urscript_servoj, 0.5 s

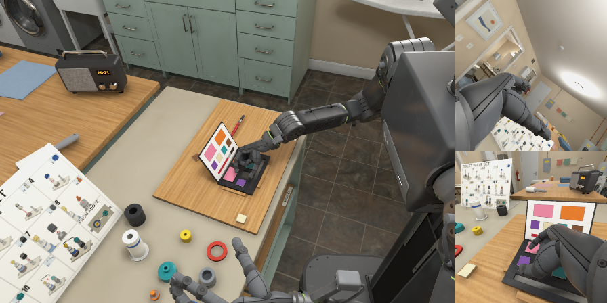R joints -8 33 -16 121 20 -48 69, 461 -158 62, 25 63 -73, 93 -37 0, 22, tips 12 15 104, 13 63 106, 5 36 62, -8 34 56, -18 32 50. L joints 3 31 29 138 49 -42 80, 470 307 451, 69 -72 10, -67 -68 -29, 81, tips 13 10 103, 18 -89 104, 3 -89 105, -11 -90 102, -24 -88 86. Torso joints 806. Base. Camera 403 485 862, 11 -67 -73, -99 -8 -7
servoj([-0.1409, 0.5738, -0.2758, 2.1174, 0.3406, -0.8306, 1.1968]) # right
rq_move(186) # right
set_thumb([0.012, 0.015, 0.104]) # right
set_index([0.013, 0.063, 0.106]) # right
set_middle([0.005, 0.036, 0.062]) # right
set_ring([-0.008, 0.034, 0.056]) # right
set_little([-0.018, 0.032, 0.050]) # right
servoj([0.0544, 0.5433, 0.5066, 2.4066, 0.8528, -0.7284, 1.4024]) # left
rq_move(0) # left
set_thumb([0.013, 0.010, 0.103]) # left
set_index([0.018, -0.089, 0.104]) # left
set_middle([0.003, -0.089, 0.105]) # left
set_ring([-0.011, -0.090, 0.102]) # left
set_little([-0.024, -0.088, 0.086]) # left
set_torso([0.806])
set_base([0.000, 0.000, 0.0000])

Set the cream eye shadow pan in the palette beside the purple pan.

servoj([-0.0299, 0.3542, -0.4758, 2.1180, 0.1146, -0.9931, 1.2074]) # right
rq_move(174) # right
set_thumb([0.013, 0.013, 0.104]) # right
set_index([0.013, 0.065, 0.106]) # right
set_ring([-0.008, 0.034, 0.055]) # right
set_little([-0.018, 0.032, 0.049]) # right
servoj([0.0572, 0.5442, 0.5062, 2.4072, 0.8516, -0.7313, 1.4048]) # left
